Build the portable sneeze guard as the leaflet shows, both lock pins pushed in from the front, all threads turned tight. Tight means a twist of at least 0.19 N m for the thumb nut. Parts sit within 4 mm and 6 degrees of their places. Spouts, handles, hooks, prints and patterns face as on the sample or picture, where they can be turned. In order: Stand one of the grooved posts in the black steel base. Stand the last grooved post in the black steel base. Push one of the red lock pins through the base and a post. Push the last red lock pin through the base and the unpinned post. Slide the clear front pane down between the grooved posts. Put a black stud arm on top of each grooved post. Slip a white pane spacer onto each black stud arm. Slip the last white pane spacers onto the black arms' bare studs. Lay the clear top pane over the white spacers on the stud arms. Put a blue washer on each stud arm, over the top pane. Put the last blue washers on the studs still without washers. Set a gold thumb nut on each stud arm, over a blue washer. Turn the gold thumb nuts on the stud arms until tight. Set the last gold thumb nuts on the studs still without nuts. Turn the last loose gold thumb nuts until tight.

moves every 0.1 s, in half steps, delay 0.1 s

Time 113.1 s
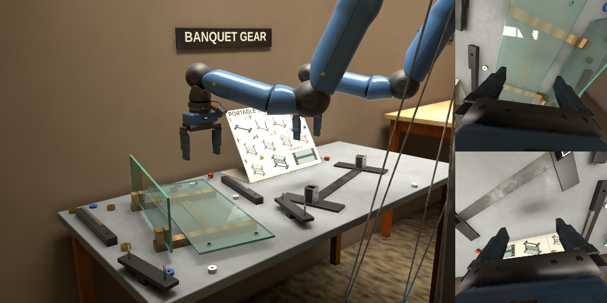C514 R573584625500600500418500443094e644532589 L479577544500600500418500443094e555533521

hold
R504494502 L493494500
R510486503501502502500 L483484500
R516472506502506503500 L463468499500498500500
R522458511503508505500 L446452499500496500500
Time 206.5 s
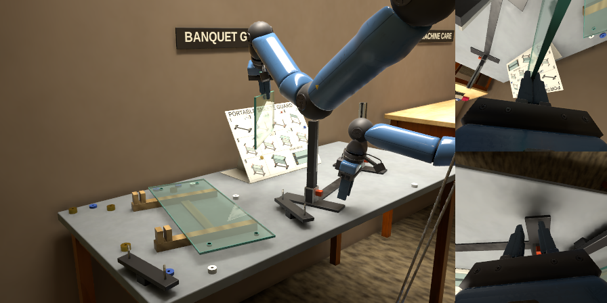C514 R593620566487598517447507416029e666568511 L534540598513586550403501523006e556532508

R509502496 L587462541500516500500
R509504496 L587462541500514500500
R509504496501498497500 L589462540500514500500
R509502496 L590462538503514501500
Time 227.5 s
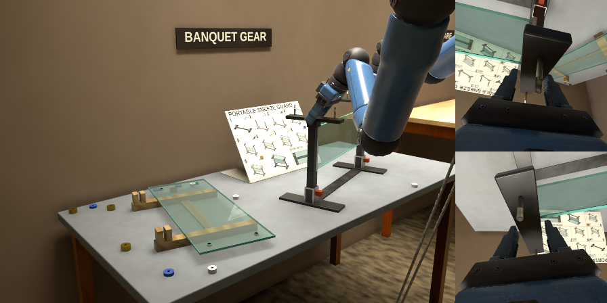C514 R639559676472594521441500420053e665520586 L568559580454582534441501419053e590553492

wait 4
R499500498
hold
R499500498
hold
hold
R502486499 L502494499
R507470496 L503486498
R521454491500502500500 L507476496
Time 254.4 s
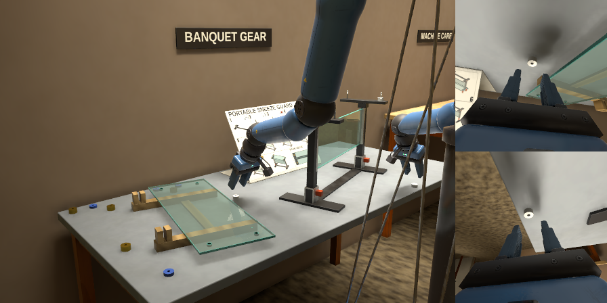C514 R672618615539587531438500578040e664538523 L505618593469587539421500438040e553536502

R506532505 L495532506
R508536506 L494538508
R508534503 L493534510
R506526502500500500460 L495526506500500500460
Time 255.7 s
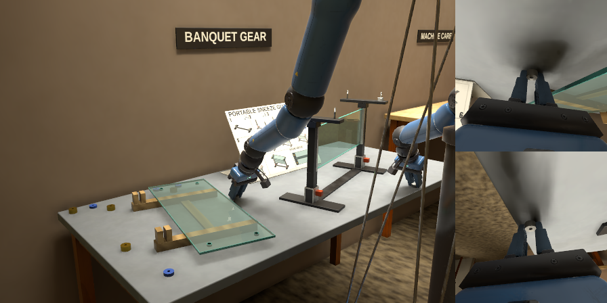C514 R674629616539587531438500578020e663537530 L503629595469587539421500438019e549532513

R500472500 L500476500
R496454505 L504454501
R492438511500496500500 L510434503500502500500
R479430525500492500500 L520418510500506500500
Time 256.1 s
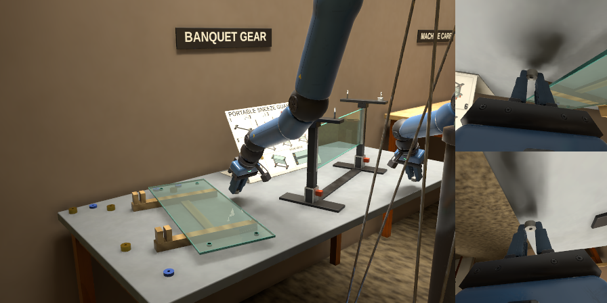C514 R674623616539587531438500578020e664538527 L504623596469587539421500438019e551534508

R467432538500488497500 L531410518501512498500
R460434547500486497500 L538406523501514498500
R458432551498484499500 L541406523500516497500
R456432549497484500500 L545406521501516496500
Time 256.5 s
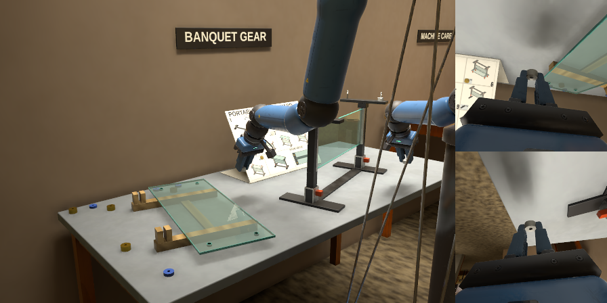C514 R666606625537586535430501572020e663538528 L511601599474587542416501445019e555536501

R457432548500484500500 L546406519502516497500
R458430546500484500500 L550406517501518498500
R458430546500484500500 L554408515501518498500
R457430548500484500500 L556412512503518500500
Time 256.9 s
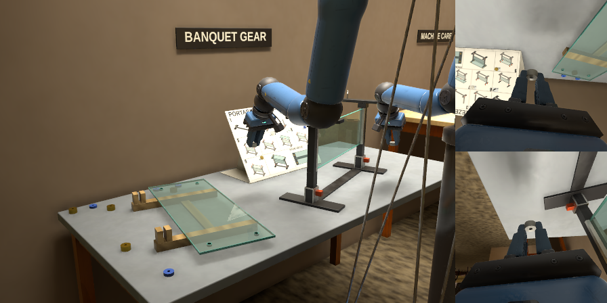C514 R657590636532587538422501562020e660536536 L522580603481587546410503457019e557537500

R457432548500484500500 L560414510503518500500
R458432546500484500500 L565418506503518500500
R458432546500482500500 L570420502503518500500
R458430546500482500500 L574424498504518501500
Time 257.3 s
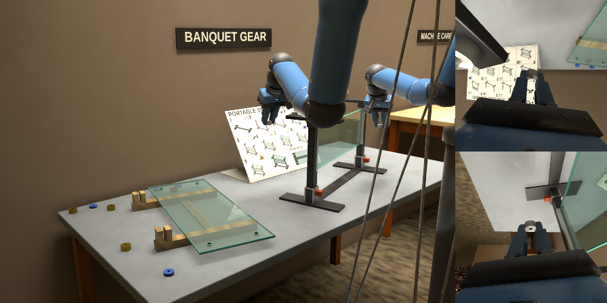C514 R647575646527587542415501552020e656532545 L536562605487586550405504469019e559537501

R460430547500484500500 L576426492504518501500
R460432550499482502500 L580434482503520502500
R461434553499482502500 L583444472503520502500
R463436557500482500500 L584458457500520503500
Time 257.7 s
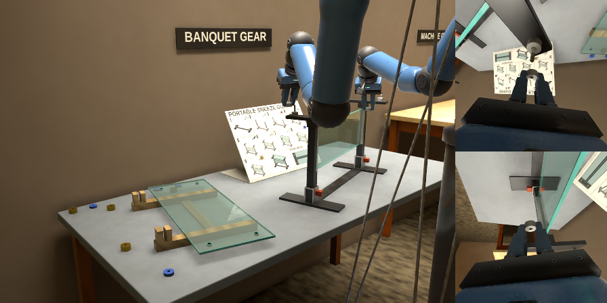C514 R638560658521587545408501540020e652526556 L553546602493584554401503484019e561537501

R465438561502480501500 L582470444499520502500
R468442566502480501500 L576484432497520500500
R473450570502480501500 L573496422494520501500
R475462574502480501500 L566506417493518502500
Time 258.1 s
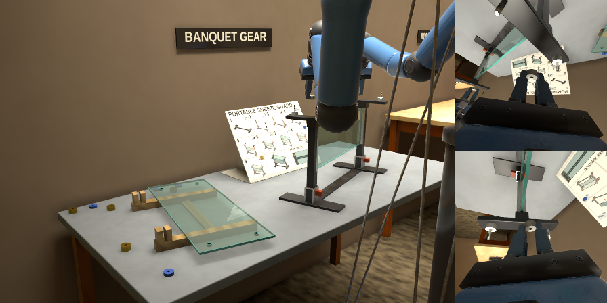C514 R631549670514587547404501528020e647516568 L569540591499584554400501497019e564538494

R477474575502480501500 L560512420494516501500
R483488560502484501500 L545514439494514501500
R491498538502490501500 L528512459496510502500
R497502518 L514506478
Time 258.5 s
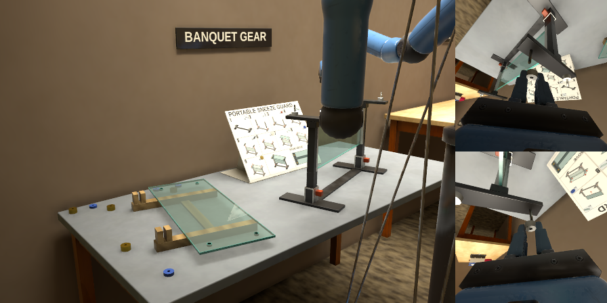C514 R626543686507587549401500513020e645503580 L582542573505586550401500510019e564539482

R499500504
hold
hold
R500500500500498500500 L500502500
R500504500 L500504500500500497500
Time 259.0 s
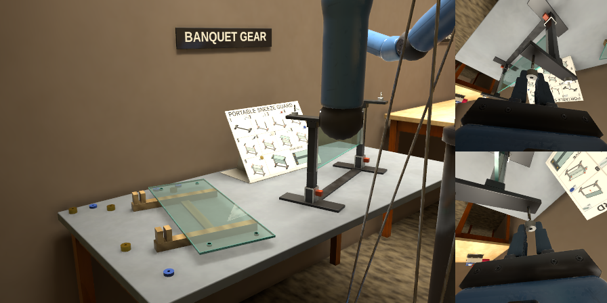C514 R626543687506586550401500512020e645501582 L583543571505587550401500511019e563539480

R501508498 L501506498
R500510497 L500508500
R500510497 L500510500
R501510498 L501512498
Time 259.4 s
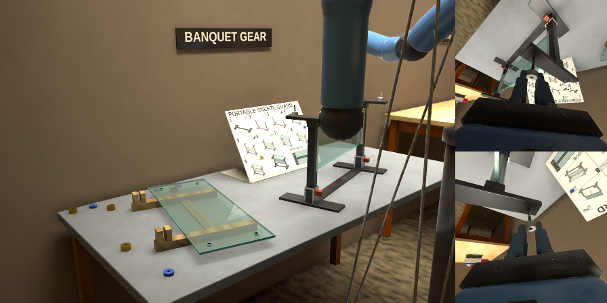C514 R626544687506587550401500511020e645501582 L583544571506587550401501511019e563539479

R500512500 L500512497
R500512500 L498510499
R500510500 L500510500
R500510500 L500510500
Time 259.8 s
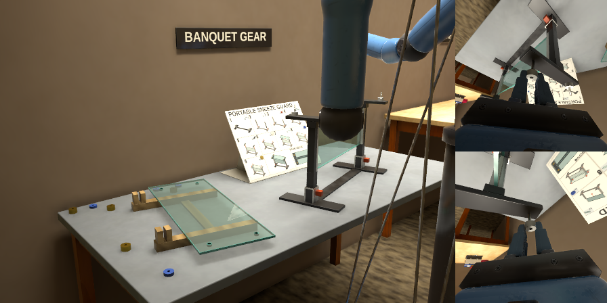C514 R626547687506587550401500511020e646502582 L583547571506587550401501511019e563539477

R500510500 L500510500
R501510498 L500512500
R501510498 L501512498
R500510500 L501510498
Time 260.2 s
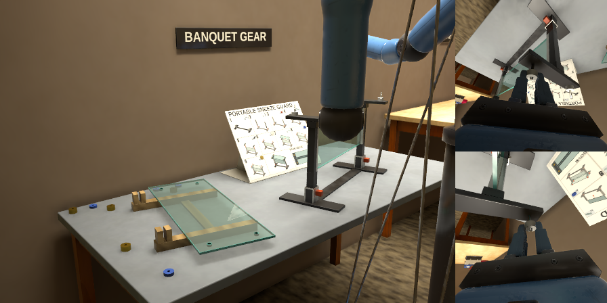C514 R626549687506587550401500511020e646502581 L583549571506587550401501511019e562539476

R500510500 L500510500
R498510499 L500510500
R498510499 L500510500
R500510500500500500515 L500510500500500500517
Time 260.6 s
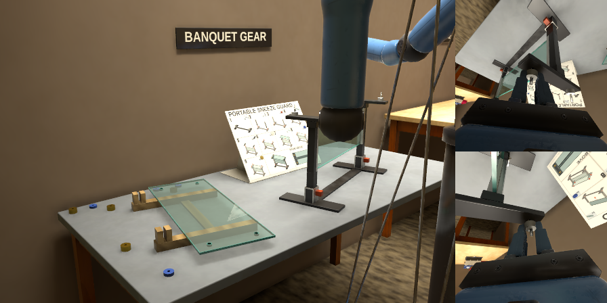C514 R626552687506586550401500511020e646502581 L583552571506587550401501511019e562539474

R500508500 L500508500
L500506500
R500502500
hold
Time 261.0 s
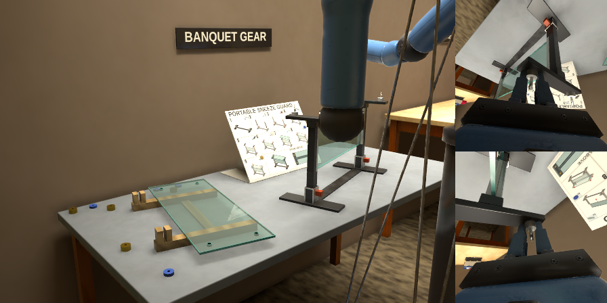C514 R626554687506586550401500511020e646502581 L583554571506587549401501511025e562539473

hold
hold
hold
R499486494 L500494497
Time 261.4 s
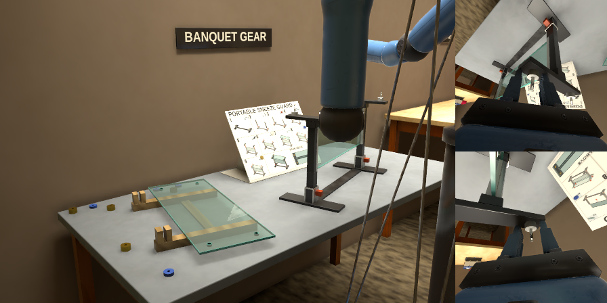C514 R626554687506586550401500511035e646502581 L583554571506587549401501511036e562539473

R498472489499498502500 L499486494
R495460474498498503500 L499476492
R489454457498496506500 L499466492
R476466435496492512500 L495462494500498500500
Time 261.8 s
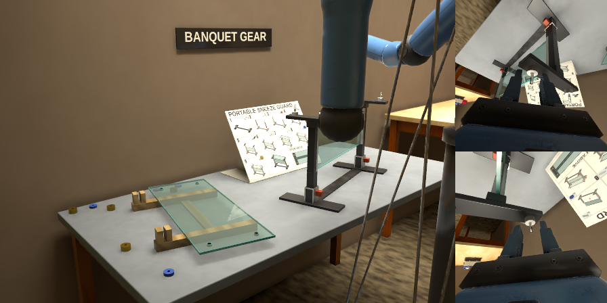C514 R625549685504587549401499510035e646505579 L583551570506587549401501511036e562539474

R468480416492490517500 L489464494500494500500
R460490406492488521500 L482466497500492500500
R456494405493486522500 L476468502501490498500
R456496405493486522500 L466474505501486498500
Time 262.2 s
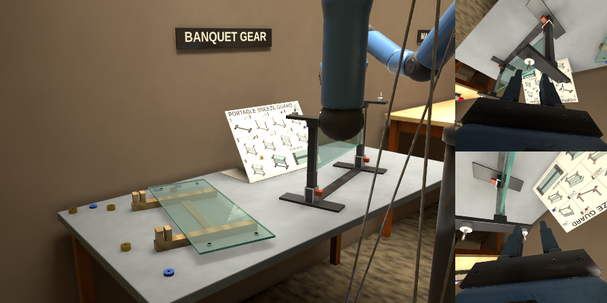C514 R618543665487588545401485502035e648516569 L580542569504586550400501507036e563539477

R455496402492486521500 L459482505498484499500
R455496402492484521500 L456488505498484499500
R457496403492484521500 L455492504500486500500
R455494402492486524500 L452494501500486500500
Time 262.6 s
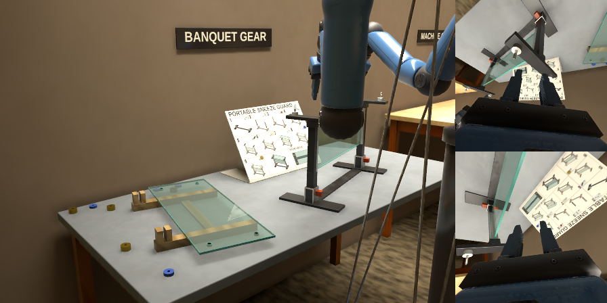C514 R608542644469587538405469492035e650526556 L571539571500587550400503495036e564539481

R457492401492486524500 L452494501500486500500
R459492400492484521500 L453496500502486501500
R458492402492484521500 L453496500502486501500
R458492402492484521500 L451496499500484500500
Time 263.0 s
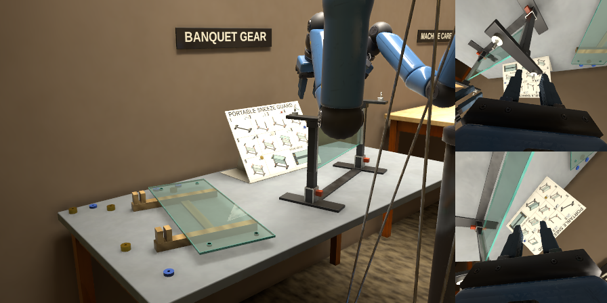C514 R600540625453583531412455485035e654532543 L562538571495586550401503486036e563539481

R460492403492484521500 L451496499500484500500
R460490403493484522500 L453496500502486501500
R463490405492486521500 L454498501502488501500
R470492426493490517500 L464498498500490500500
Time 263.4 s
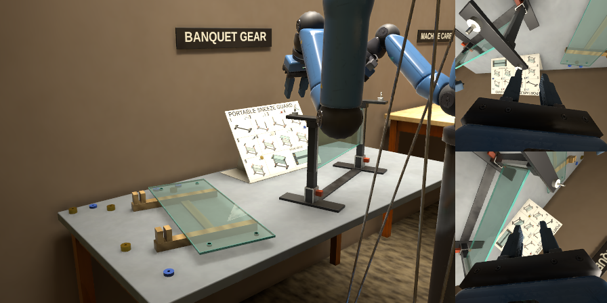C514 R590538601436574519424439478035e657537531 L550537571489586550404503474036e563539482

R481494451494492511500 L476498499500492500500
R491498476
L497500500
L500500500
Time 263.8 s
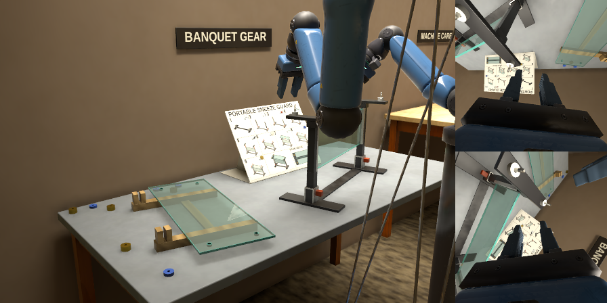C514 R587537591430570513429434476035e660538524 L545537571487586549405503469036e563539483

hold
hold
hold
B499502501
B496508504
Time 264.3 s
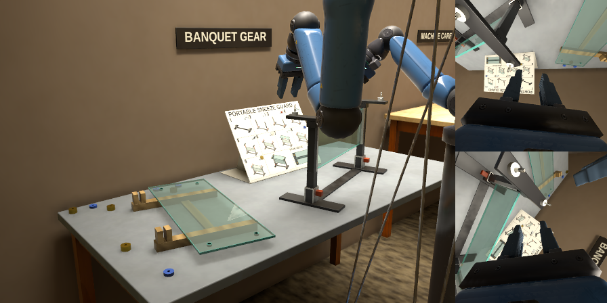C514 R587537592430570513429434476035e660538524 L545537571487586549405503469036e563539483

B491516509
R495498496 B486524514
B482531517
B480536520
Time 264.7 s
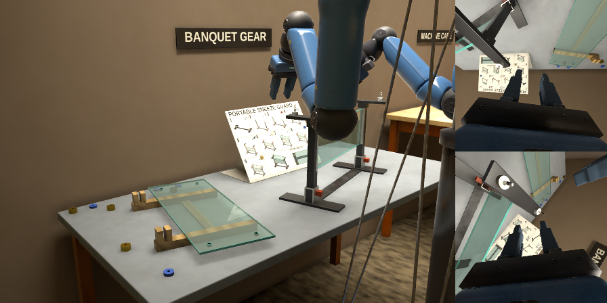C514 R578537585430570511430434474035e653538520 L537537562485586548406502466036e558539476

B478538521
B477539522
B478538521
B480535520
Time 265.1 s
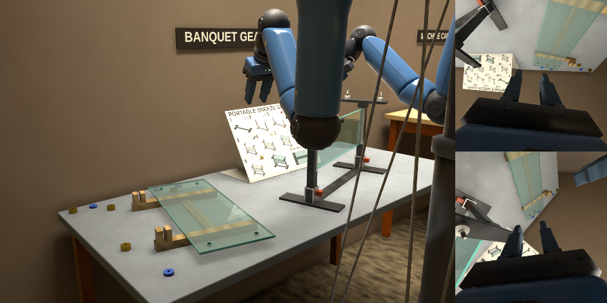C514 R556537566429570506431434469035e637538508 L517537541482586548408503460036e545539458

B483530518
B486524514
B490517510
B495509505
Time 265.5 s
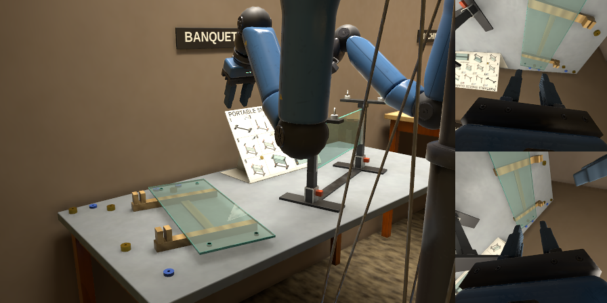C514 R542537552429571503433434466035e625538497 L503537525480586547410503456036e535539442

hold
hold
hold
hold
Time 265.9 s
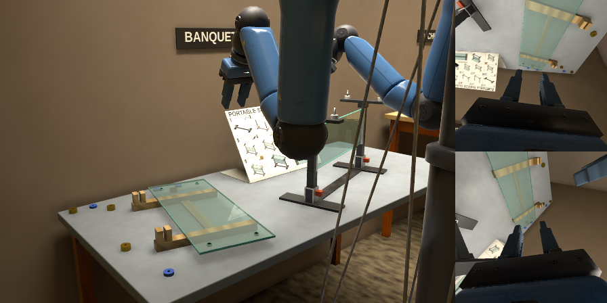C514 R541537551429570502433434466035e623538495 L503537524480586546411503455036e534539440

hold
hold
hold
hold
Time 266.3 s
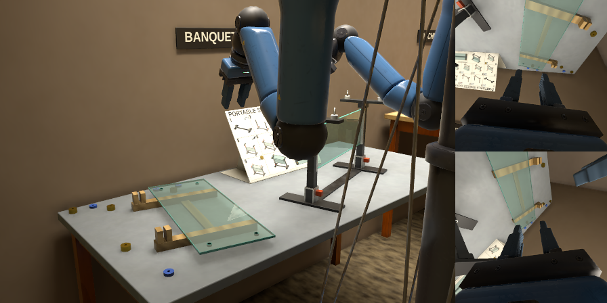C514 R541537551429570503433434466035e623538495 L503537523480586547411503455036e534539440

hold
hold
R500506500e500506500 L500506500e500506500
R499516499e500518500 L499516499e500518500
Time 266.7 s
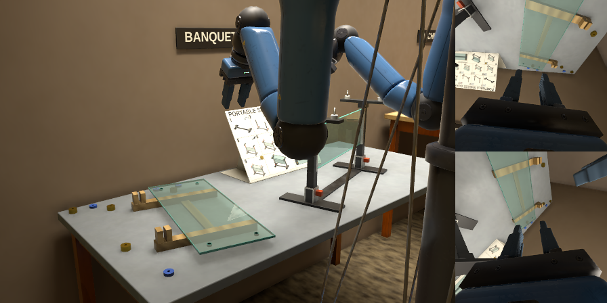C514 R541537551429570502433434466035e623538495 L503537524480586546411503455036e534539440

R500528497e500530500 L499528499e500530500
R500538500e500538500 L500538500e500538500
R500548500e503542497 L500548500e503542494
R500550500e503542497 L500550500e503542492
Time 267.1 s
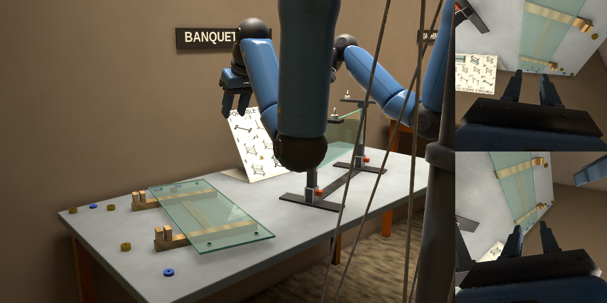C514 R541544551429570503433434466035e623544495 L503544524480586547411503455036e534545439

R500546500e503542497 L500546500e501540496
R500542500e501540499 L501542499e501540499
R500536500e499540501 L501536499e499540501
R500536500e499540501 L500536500e500540503
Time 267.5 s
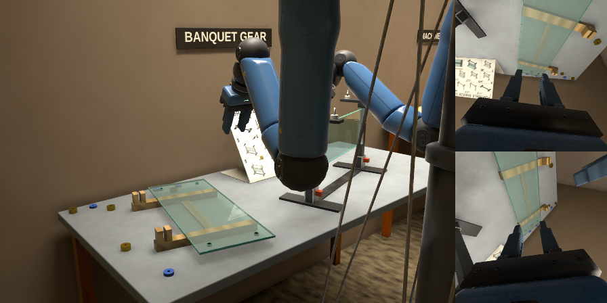C514 R541555551429570502433434466035e624553494 L503555524480586546411503455036e534554438

R500538500e500540500 L500540500e500540500
R500542500e501540499 L500542500e501540499
R500538500e500540500 L500538500e499540501
R501540499e500540500 L500540500e500540500
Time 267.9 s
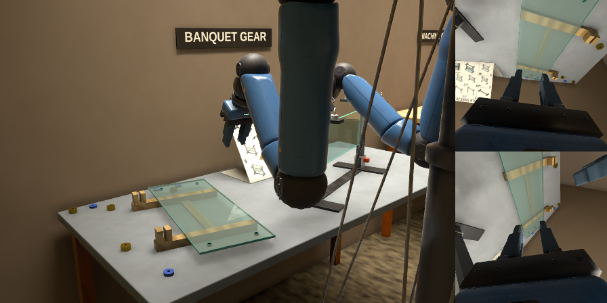C514 R541564551429570502433434466035e623562494 L503564524480586546411503455036e534563438

R500538500e500540500 L500538500e500540500
R500536500e499540501 L500536500e500540503
R500538500e499540501 L500538500e499540501
R500540500e500540500 L500540500e500540500
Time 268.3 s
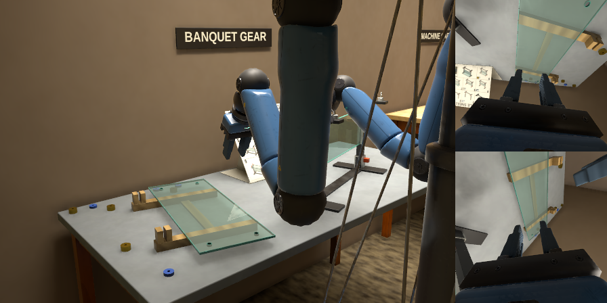C514 R541571551429570502433434466035e623571495 L503571524480586547411503455036e534572438

R500540500e500540500 L500538500e500540500
R500532500e497540503 L500532500e497540506
R501520499e496534507 L500522500e496534510
R501508499 Le499518507
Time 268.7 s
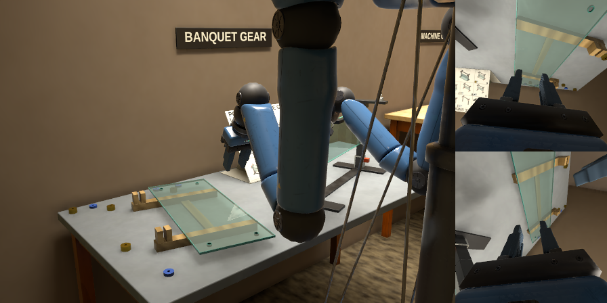C514 R541580551429570503433434466035e623580495 L503580524480586547411503455036e534581439

R500502500
L501500499
hold
hold
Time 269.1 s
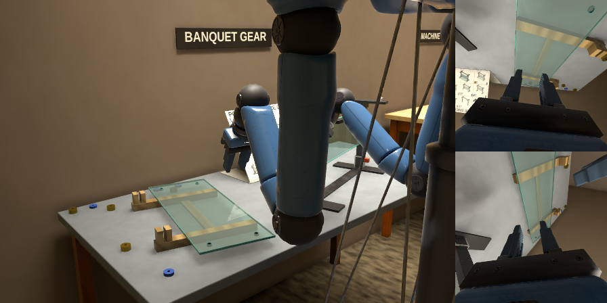C514 R541581551429570502433434466035e623582495 L503581524480586547411503455036e534583440

R489512497499502504540
R472526494497502511540
R455544491496502521540
R441558491491504528540
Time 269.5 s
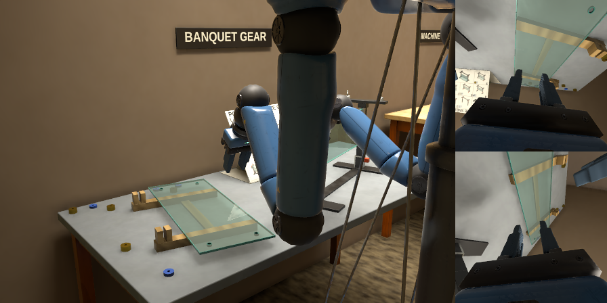C514 R536584550425566502437429467035e624582494 L503581524480586546411503455036e534583440

R439564498489504531540
R443562508487502532500
R449560514484500532500
R453558518484498532500
